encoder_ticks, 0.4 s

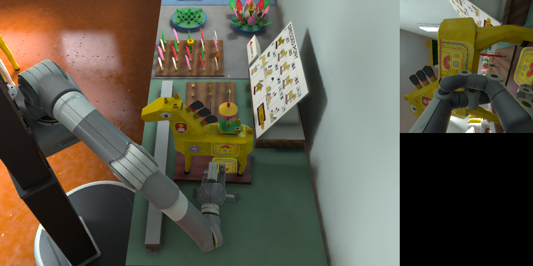R joints 78 94 17 65 9 128 -20, 461 -319 143, 63 74 23, 17 15 -97, 67, tips 0 32 136, 30 -25 119, 0 122 159, -30 122 160. Torso joints 824. Base. Camera -23 -949 1266, 35 52 -78, 82 -57 -1
2933,3116,2242,2792,2145,3502,1817,67,0,32,136,30,-25,119,0,122,159,-30,122,160,824,0,0,2048

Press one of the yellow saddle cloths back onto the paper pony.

2919,3111,2243,2838,2174,3473,1812,69,0,32,136,30,-25,119,0,128,154,-30,127,154,824,0,0,2048
